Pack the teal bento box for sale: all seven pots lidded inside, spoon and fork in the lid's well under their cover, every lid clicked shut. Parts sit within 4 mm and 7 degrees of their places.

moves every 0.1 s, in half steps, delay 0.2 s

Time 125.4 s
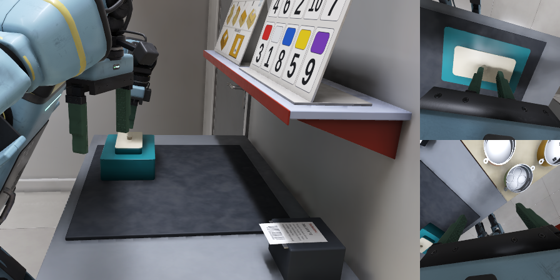C519 R464554397500600500469500405110e436535336 L447588550483598497485500599039e409550612

L488448576
L492458555e464490506
L495468534e478480501
L499482516e486482501
L501494504500500500500
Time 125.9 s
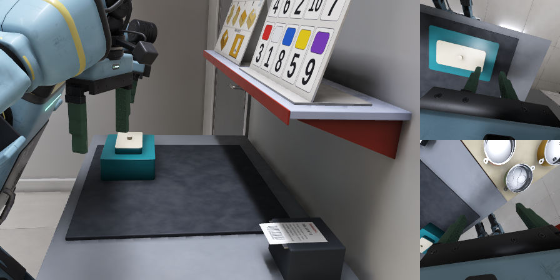C519 R464554397500600500469500405110e437536336 L444574569482598497485501599040e396547615

L500500500
hold
hold
hold
hold
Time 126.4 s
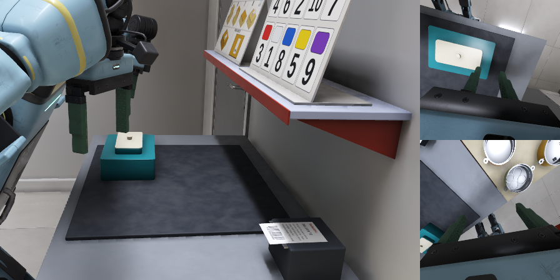C519 R464554397500600500469500405110e437536336 L444572570482598497485501599040e396546615

hold
hold
hold
hold
hold
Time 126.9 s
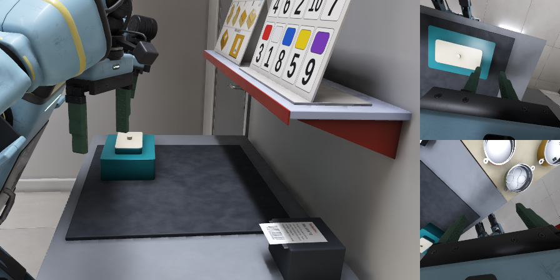C519 R464554397500600500469500405110e437536336 L444572570482598497485501599040e396546615

done
